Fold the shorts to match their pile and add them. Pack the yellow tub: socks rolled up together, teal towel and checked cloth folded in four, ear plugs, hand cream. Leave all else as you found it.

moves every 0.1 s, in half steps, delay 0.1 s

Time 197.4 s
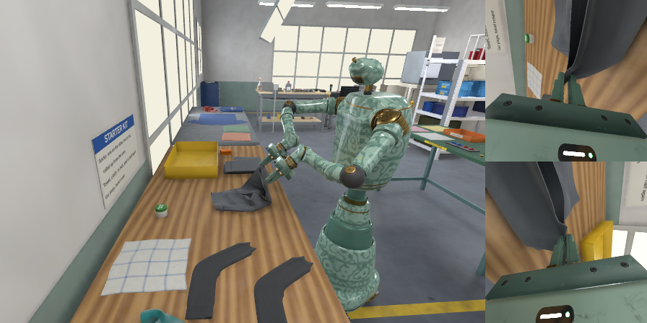C521 R532637595426567494434425494004e577565663 L536636543426567493567574506009e613600484

R525520501 L527520503500500503500
R525522501500500503500 L527522503500500503500
R525522504 L524522502500500503500
R528524504500500503500 L527522503500500503500
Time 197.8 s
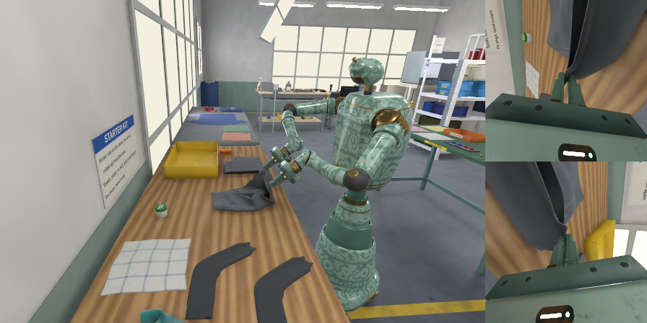C521 R537641596425565494435424494004e577569663 L542641543425565493565576506009e617604483

R528524504498500504500 L530524503500500503500
R530524503 L531524504500500503500
R530524503501500504500 L531524504500500503500
R532526503501500504500e506524495 L532524503500500503500
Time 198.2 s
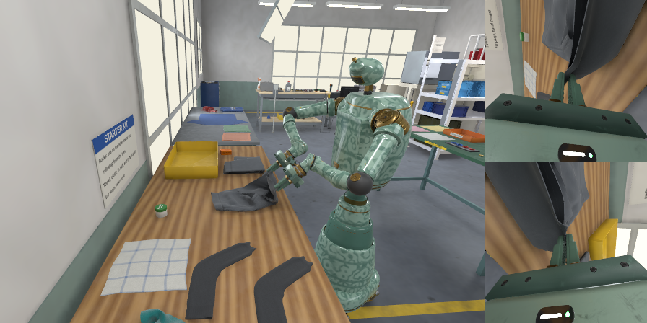C521 R543647597423564493436423494004e578575663 L548646544423564493564577506009e621607483

R532526503498500504500e506522495 L534524502500500503500
R532524503 L534524502500500503500
R535524503500500503500 L532526503500500503500
R535524503 L534524504500500503500
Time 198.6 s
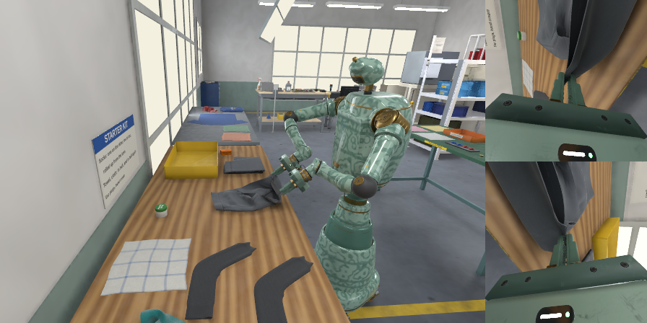C521 R550652597422562493438421495004e580580662 L555652544422562493562578506009e625610482

R534524504500500503500 L535522503500500503500
R532524503501500504500 L534522502500500503500
R532522503 L532522503500500503500
R532520503500500503500 L532522503
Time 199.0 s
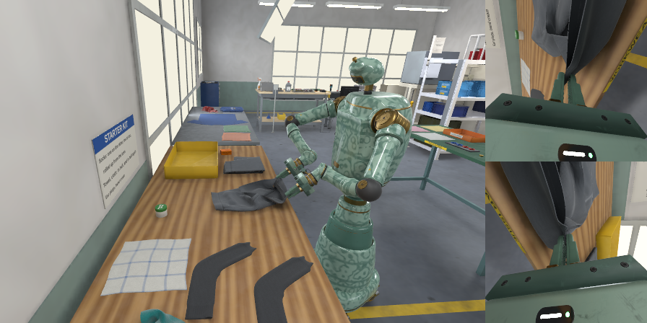C521 R558657598420560493440420494004e582587662 L562657545421561493560580506009e630613482

R531520504 L532520503500500503500e513508499
R531520504500500503500e509522495 L531518504
R530518503 L530518503499500501500
R528516501500500503500 L530518503499500501500
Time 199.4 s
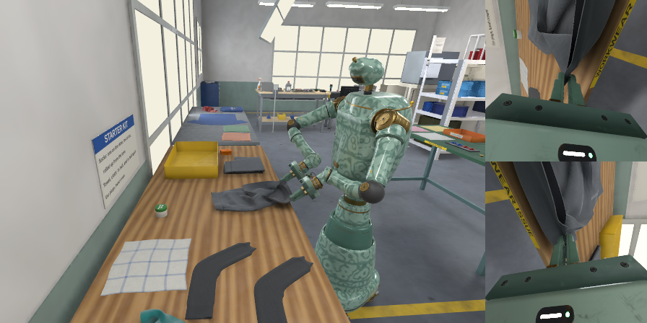C521 R564662599419559493442419494004e585593661 L569661546420559493559581505009e634615482

R530518503 L530516503500500503500
R530516503500500503500 L530516503
R525514501 L525514501
R515508502 L516508499
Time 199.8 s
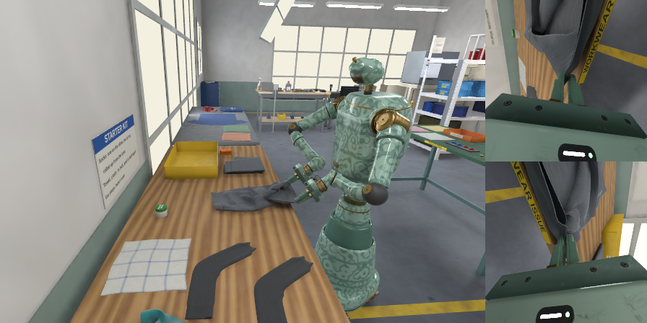C521 R571665599418557493443418495004e588598661 L575665546419558492558581505009e638617482

L506502500
hold
R500500500
hold
hold
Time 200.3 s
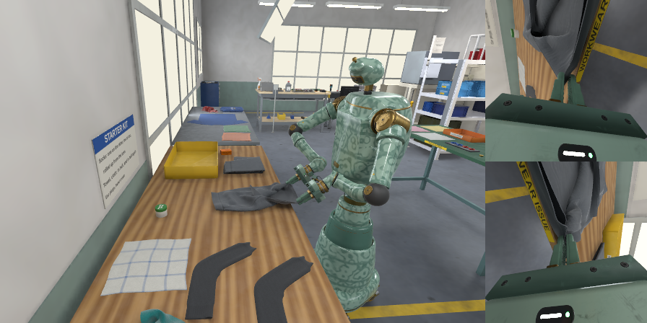C521 R572666599418557493443418495004e589600661 L577666546419558492558581505009e639618482

L500498500500500503514
L500498500500500503513
L500500500500500500500
hold
L500500500500500500511
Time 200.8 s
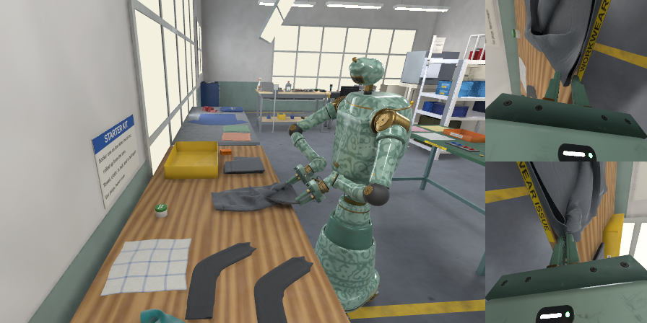C521 R572666599418557493443418495004e589600661 L577666546418557492557582505022e639618482

hold
hold
hold
L506496500500500500505
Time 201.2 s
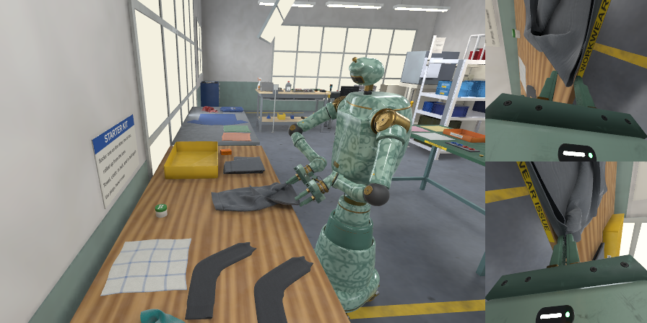C521 R572666599418557493443418495004e589600661 L576666546418557492557582505033e639618482

L515490502
L527480503500500500506
L538472503
L538472503
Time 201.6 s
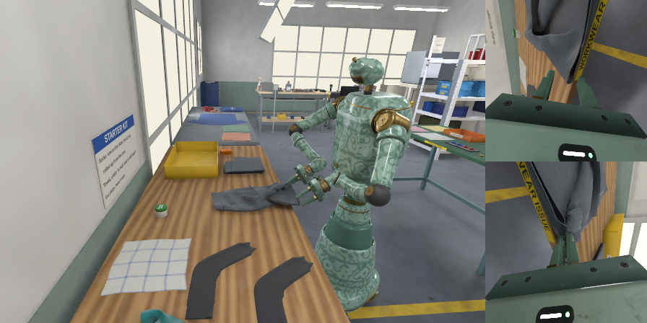C521 R572666599418557493443418495004e589600661 L580664547419557493557582505044e641618482

L523484501
hold
hold
hold
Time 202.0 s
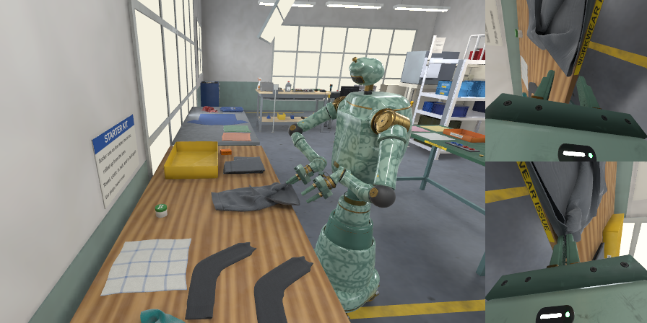C521 R572666599418557493443418495004e589600661 L585660547418557492557582505044e644619481

L502488496506496495505e496496496
L502478490512490489510e499494493
L501476489512488486500
L501478489510488488506
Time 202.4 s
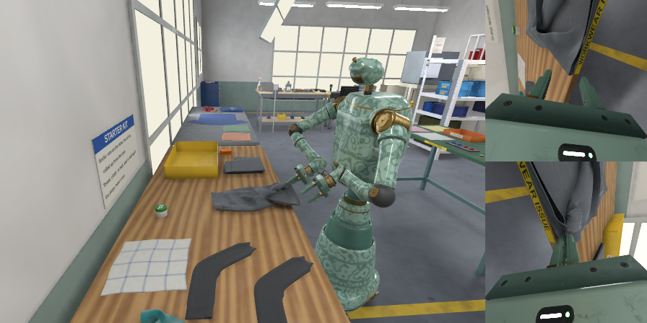C521 R572666599418557493443418495004e589600661 L585658546421561492560579511054e644618480

L501476489510488488500
L499474490513486488506
L498474491513486488500
L498476491512486486506
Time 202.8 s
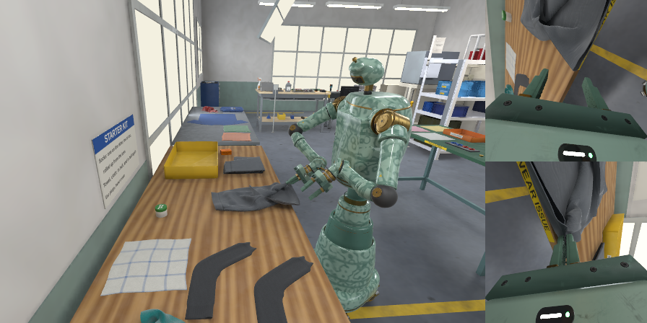C521 R572666599418557493443418495004e589600661 L585653544428569491566572524066e645618479

L499476493513486485500
L497474494515486487506
L495476494515486487500
L495476494513486485507
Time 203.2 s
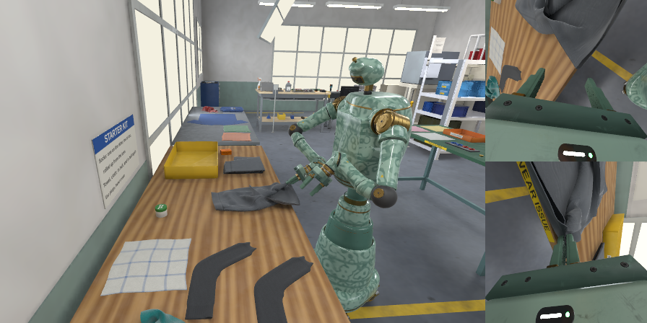C521 R572666599418557493443418495004e589600661 L584647542437577492570561538078e646619480

L494476497513486485500e488506516
L494476500513484485504e485508519
L493476498513482485500
L492476500512480486500
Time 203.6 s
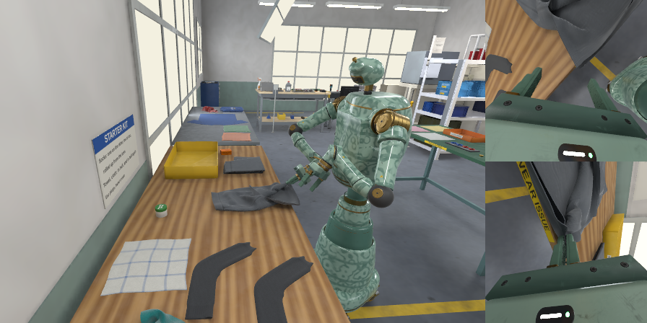C521 R572666599418557493443418495004e589600661 L583642541447584494571548552089e643620484

L490476501510478488500
L490478501509476489505e470506530
L490480501508476490500e456490514
L486478502508476490500e443476500
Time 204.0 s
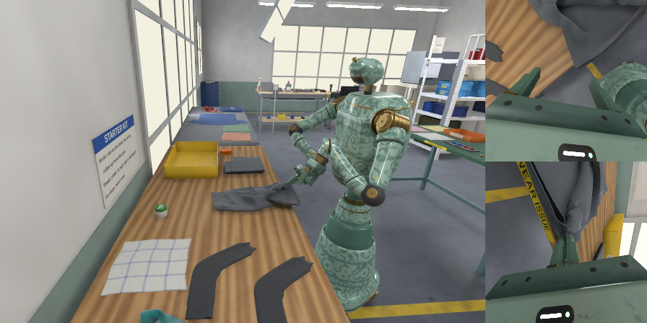C521 R572666599418557493443418495004e589600661 L581637541456590494565536567094e639623490

L484478504508476488500e435460489
L486480502508474488504e432444479
L486480505509474489500e435438476
L484480506509476489500e440440479
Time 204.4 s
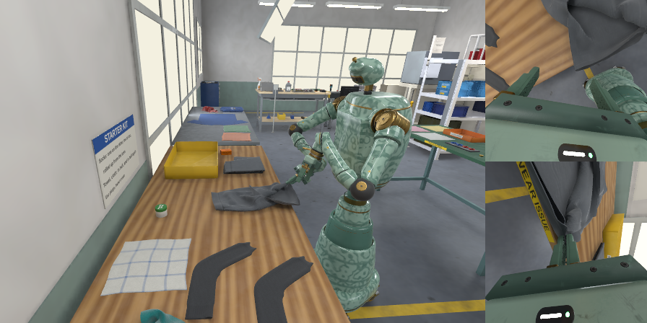C521 R572666599418557493443418495004e589600661 L578633542464593493554527580098e626615488

L483482508509478489500e448444488
L481482509509478489505e455446492
L483482511509478489500e461450495
L483484511508478490500e465454500
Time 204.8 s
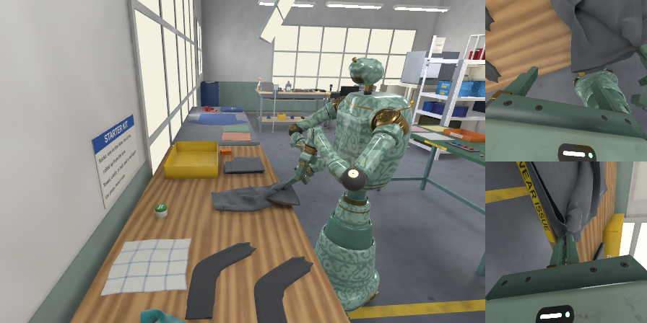C521 R572666599418557493443418495004e589600661 L574629544473596493541518590103e614602485

L481484512508480490500
L480484513508480490503
L480486513508480490500
L481488515507482493500
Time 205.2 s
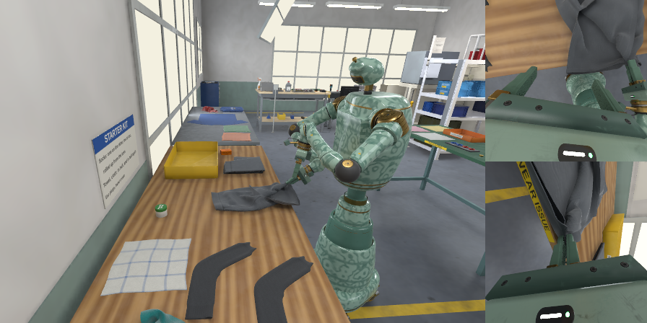C521 R572666599418557493443418495004e589600661 L570625546481598495526510596106e607594486

L481488515507482493500
L479488516506482492504
L478488517506482492500
L479490516507482493500
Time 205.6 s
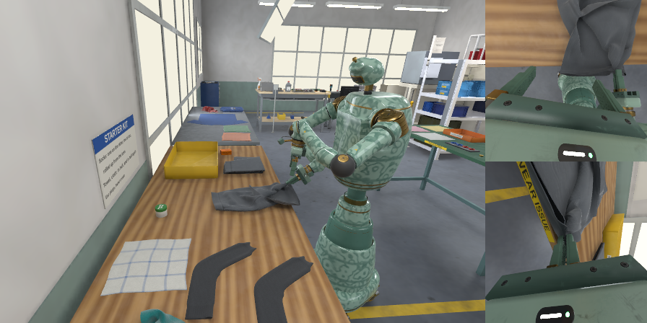C521 R572666599418557493443418495004e589600661 L565623550488599498513503599110e603590489

L490494509
hold
L500498500500500500500
hold
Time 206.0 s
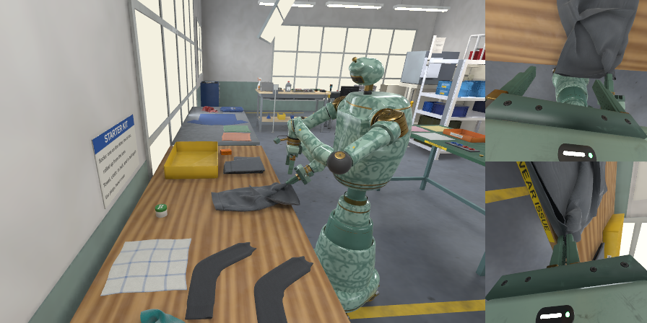C521 R572666599418557493443418495004e589600661 L562622552491600501505500600110e601589491

hold
R507510505
R512518508
R514522509
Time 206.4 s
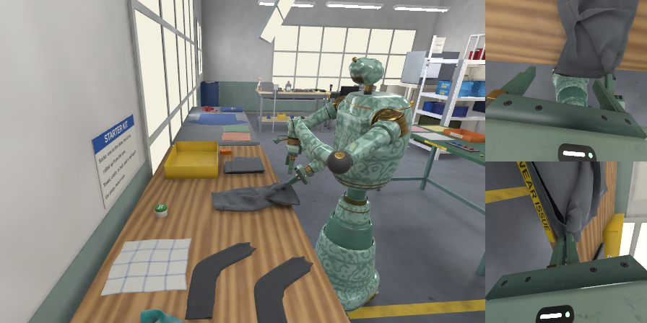C521 R572667600419558493443418495004e589601661 L562622552492600501505500600110e601589492

R512520510
R508512506
R503504503
hold
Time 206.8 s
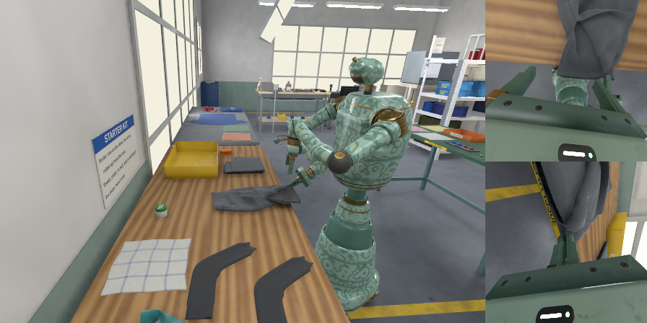C521 R575671602418557493443418495004e591603662 L562622552492600501505500600110e601589492

hold
R500498500500500500518
hold
hold
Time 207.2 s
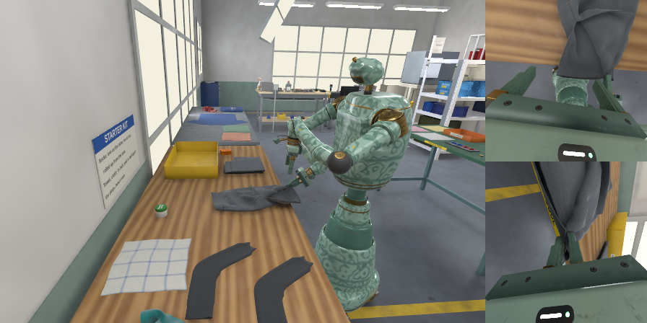C521 R575671602419558492443418495022e591603662 L562622552492600500505500600110e601589491

hold
R501500501499500501511
hold
R503498500500500500505
